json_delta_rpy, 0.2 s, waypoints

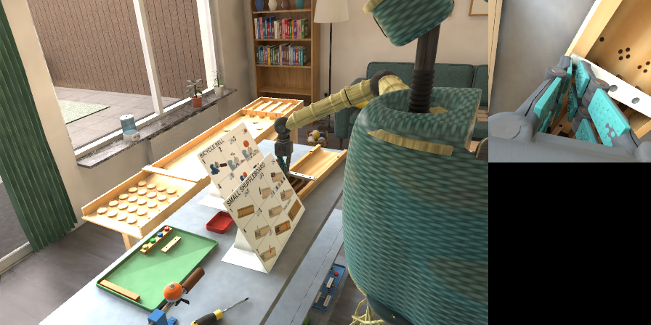R 722 -582 64, -1 2 -100, -98 -19 0, 8. Base. Camera -88 845 928, 53 -72 -44, -82 -56 -8

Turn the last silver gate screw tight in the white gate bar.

{"arm": {"position": {"x": 11.9, "y": -3.0, "z": -0.8}, "rotation": {"roll": -0.7, "pitch": -0.1, "yaw": -46.9}, "grip": 0.00}, "base": {"forward": 0.1, "left": 0.1, "turn_left": 0.0}}
